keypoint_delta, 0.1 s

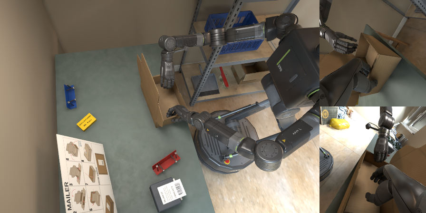R 145 1040 697, 0 100 0, 14 0 -99, 40, tips 15 19 124, 21 74 126, 4 74 125, -13 75 122, -28 77 109. L 171 1096 501, -51 85 -11, 22 1 -97, 4, tips 16 -39 124, 20 -58 126, 3 -57 125, -12 -56 122, -27 -55 109. Base. Camera 1960, 8 88 46, 100 -9 0

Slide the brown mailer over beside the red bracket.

R492491481499501500499500500t500500500i500500500m500500500r500500500l500501499 L487499465499501504501501496t501480492i499513495m500506497r500503499l500500500 B500500500
